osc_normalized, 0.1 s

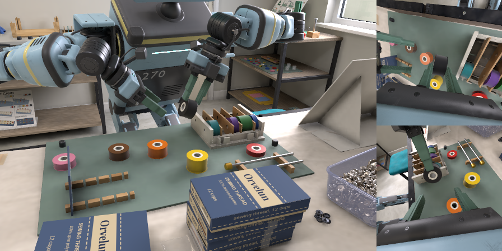R 441 -181 139, 15 72 -68, 97 -23 -3, 74. L 453 -79 147, -6 -41 -91, 14 90 -41, 31. Base. Camera 1150 -496 454, -78 45 -44, 49 87 2

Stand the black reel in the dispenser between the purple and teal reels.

[0.041, -0.028, -0.005, -0.085, 0.053, -0.068, -0.34, 0.026, 0.106, -0.010, 0.117, -0.008, 0.002, 0.57, 0.000, 0.000, 0.000]
